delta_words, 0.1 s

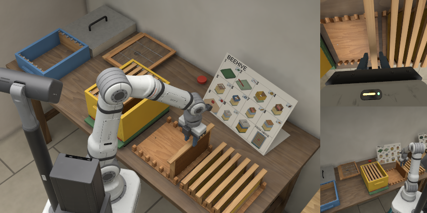R 131 1385 1093, 0 100 0, 72 0 -69, 32. Base. Camera 1552, 0 73 68, 100 0 0

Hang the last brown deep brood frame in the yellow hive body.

R right 4 down 12 away 5 tipaway 0
